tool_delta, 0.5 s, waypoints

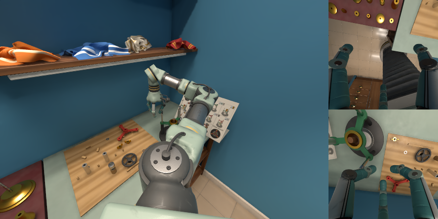R -53 396 591, 1 100 0, -92 1 -40, 38, tips 0 -27 147, 23 14 147, -23 13 146. L -423 306 -20, 0 100 0, 10 0 99, 142, tips 0 82 147, 71 -41 147, -71 -41 147. Base. Head -84 32. Camera 631, 0 53 85, 100 0 0

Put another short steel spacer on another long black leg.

R534712559499500456499t500500500i500500500m501500500 L500500500 B500500500
